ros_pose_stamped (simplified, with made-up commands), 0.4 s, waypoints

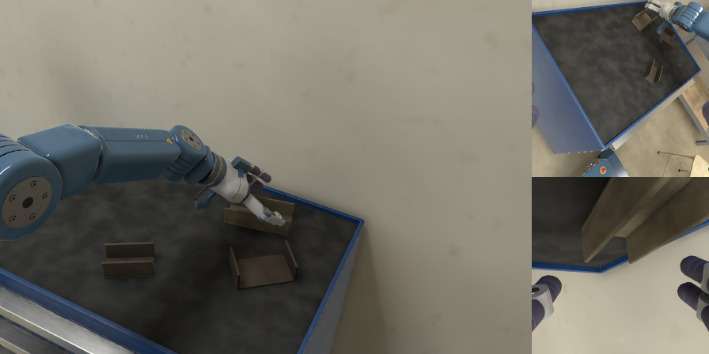R 828 -417 75, 60 -50 -63, 71 70 11, 94, tips 0 -56 146, 12 54 147, -12 54 147. L 577 187 341, 38 -70 -61, -56 -70 45, 126, tips 0 75 145, 12 -74 147, -12 -74 147. Camera 115 -682 684, 75 29 -59, 42 -90 8
right_pose: {position: {x: 0.8283, y: -0.4170, z: 0.0752}, orientation: {x: 0.368, y: 0.823, z: -0.121, w: 0.416}}
right_gripper: {position: 0.0936}
right_thumb: {thumb_x: 0.0000, thumb_y: -0.0563, thumb_z: 0.1457}
right_index: {index_x: 0.0115, index_y: 0.0544, index_z: 0.1467}
right_middle: {middle_x: -0.0115, middle_y: 0.0544, middle_z: 0.1467}
left_pose: {position: {x: 0.5765, y: 0.1870, z: 0.3407}, orientation: {x: 0.871, y: -0.209, z: 0.298, w: 0.329}}
left_gripper: {position: 0.1261}
left_thumb: {thumb_x: 0.0000, thumb_y: 0.0752, thumb_z: 0.1454}
left_index: {index_x: 0.0115, index_y: -0.0741, index_z: 0.1465}
left_middle: {middle_x: -0.0115, middle_y: -0.0741, middle_z: 0.1465}

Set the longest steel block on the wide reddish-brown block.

right_pose: {position: {x: 0.8396, y: -0.3655, z: 0.0743}, orientation: {x: 0.335, y: 0.837, z: -0.159, w: 0.404}}
right_gripper: {position: 0.0975}
right_thumb: {thumb_x: 0.0000, thumb_y: -0.0582, thumb_z: 0.1455}
right_index: {index_x: 0.0115, index_y: 0.0581, index_z: 0.1468}
right_middle: {middle_x: -0.0115, middle_y: 0.0581, middle_z: 0.1468}
left_pose: {position: {x: 0.5769, y: 0.1870, z: 0.3406}, orientation: {x: 0.871, y: -0.208, z: 0.299, w: 0.329}}
